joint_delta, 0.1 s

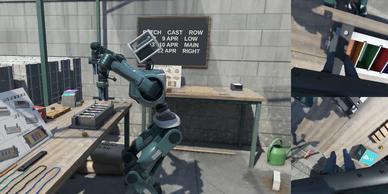R joints 133 52 -100 96 -60 112 -80, 402 -270 280, 0 0 -100, 79 62 -1, 20. L joints 123 1 -104 96 -58 76 69, 346 -75 121, 0 0 -100, 31 95 0, 26. Torso joints 257. Base. Camera 313 1560 475, -16 -96 -21, -99 16 2

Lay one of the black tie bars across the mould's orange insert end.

R500501500501500500501500 L494491496500494491507476 B500500500
